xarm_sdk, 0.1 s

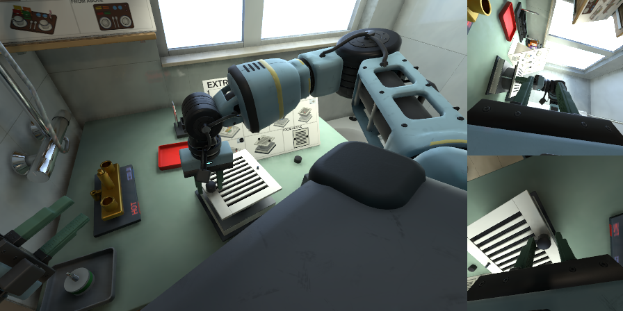R 396 -218 127, 0 1 -100, 38 92 0, 40. L 423 41 230, 40 -92 1, 0 1 100, 45. Base. Head -39 43. Camera 93 -52 556, 57 -46 -69, -63 -78 0
right.set_servo_cartesian([395.8, -218.4, 127.3, 179.8, -0.3, 157.6])
right.set_gripper_position(306)
left.set_servo_cartesian([423.5, 41.3, 230.4, 89.7, 0.2, 23.4])
left.set_gripper_position(346)
base.move(0.0, 0.0, 0.0)
head.move(-38.9, 43.4)

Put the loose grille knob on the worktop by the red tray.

right.set_servo_cartesian([395.8, -218.4, 127.3, 180.3, -0.3, 130.6])
left.set_servo_cartesian([423.3, 41.3, 230.4, 89.7, 0.2, 23.4])
base.move(-0.1, 0.1, 0.0)
